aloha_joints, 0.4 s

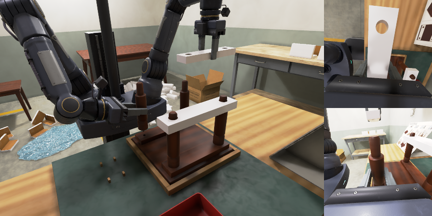R joints 3 27 -8 113 62 71 -139, 415 -61 170, 1 96 -27, 100 -1 0, 35. L joints -3 9 13 82 -22 95 -75, 416 233 312, 0 0 -100, 100 -1 0, 54. Torso joints 523. Base. Camera 953 -308 458, -77 47 -44, 54 84 -3
[-0.057, 0.155, 0.222, 1.426, -0.377, 1.655, -1.317, 0.49, 0.053, 0.480, -0.135, 1.970, 1.088, 1.241, -2.422, 0.31, 0.523, 0.000, 0.000, 0.000]

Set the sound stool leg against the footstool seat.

[-0.057, 0.155, 0.222, 1.426, -0.376, 1.656, -1.317, 0.45, 0.065, 0.507, -0.131, 1.975, 1.092, 1.233, -2.466, 0.21, 0.523, 0.000, 0.000, 0.000]
